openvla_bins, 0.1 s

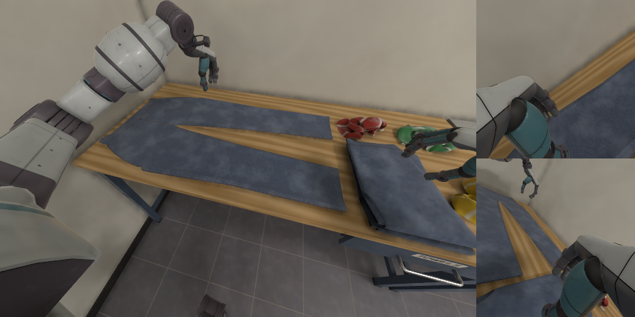R 523 13 453, -16 42 89, -44 -84 32, 56, tips 22 19 153, 30 95 155, 6 96 155. L -128 -340 711, 0 65 76, -34 72 -61, 56, tips 21 -19 153, 30 -95 155, 6 -95 154. Base. Head 25 50. Camera 1319, 0 -64 -77

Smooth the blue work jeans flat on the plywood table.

123 118 136 125 133 132 100 128 128 128 128 126 128 128 126 128 119 124 133 128 127 126 100 128 128 128 128 130 128 128 130 128 128 128 128 128 128
